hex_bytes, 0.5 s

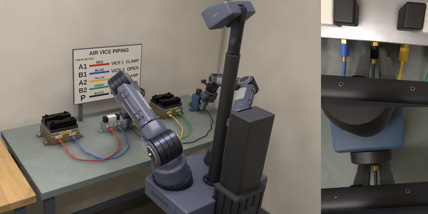R 332 827 2078, -21 94 27, 80 1 60, 12. L -120 827 1747, -20 94 27, 81 0 59, 12. Base. Camera 861, 3 38 93, 100 -7 0

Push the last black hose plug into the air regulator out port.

77E7FF7E18017F8800FF47808017E0800800800FF980E7FE804
